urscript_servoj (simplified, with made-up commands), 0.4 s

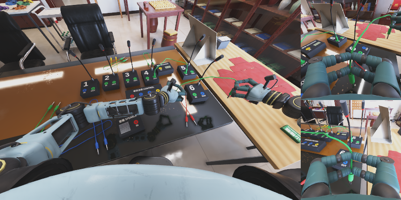R joints -45 65 39 106 129 -36 25, 497 -412 196, 80 49 -34, 53 -85 0, 0, tips 19 -5 109, 19 8 109, -19 8 109, -19 -7 109. L joints 51 21 -79 112 -1 -49 149, 481 -139 171, 68 -66 -33, -70 -72 -1, 0, tips 19 6 109, 19 -6 109, -19 -9 109, -19 7 109. Torso joints 653. Base. Head 2 56. Camera 124 0 581, 56 2 -83, 3 -100 0
right: servoj([-0.7770, 1.1313, 0.6890, 1.8575, 2.2522, -0.6245, 0.4408])
right: rq_move(255)
right: set_thumb([0.019, -0.005, 0.109])
right: set_index([0.019, 0.008, 0.109])
right: set_middle([-0.019, 0.008, 0.109])
right: set_ring([-0.019, -0.007, 0.109])
left: servoj([0.8851, 0.3598, -1.3860, 1.9486, -0.0163, -0.8511, 2.5982])
left: rq_move(255)
left: set_thumb([0.019, 0.006, 0.109])
left: set_index([0.019, -0.006, 0.109])
left: set_middle([-0.019, -0.009, 0.109])
left: set_ring([-0.019, 0.007, 0.109])
set_torso([0.653])
set_base([0.000, 0.000, 0.0000])
set_head([0.0349, 0.9713])

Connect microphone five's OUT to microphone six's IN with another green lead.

right: servoj([-0.7682, 1.1314, 0.6807, 1.8462, 2.2605, -0.6305, 0.4311])
right: set_thumb([0.019, -0.002, 0.107])
right: set_index([0.019, 0.001, 0.105])
right: set_middle([-0.019, 0.003, 0.105])
right: set_ring([-0.019, -0.002, 0.105])
left: servoj([0.8868, 0.3518, -1.3875, 1.9407, -0.0151, -0.8528, 2.5969])
left: set_thumb([0.019, 0.003, 0.106])
left: set_index([0.019, -0.001, 0.106])
left: set_middle([-0.019, -0.002, 0.105])
left: set_ring([-0.019, 0.001, 0.105])
set_base([0.002, -0.022, 0.0117])
